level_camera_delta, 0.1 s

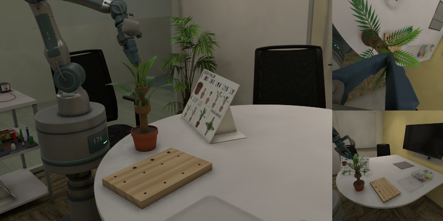R -146 256 1491, 27 87 -41, 44 -49 -75, 2. Base. Camera 652, -2 31 95, 100 5 0

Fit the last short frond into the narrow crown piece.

R500503500500500500498 B500500500
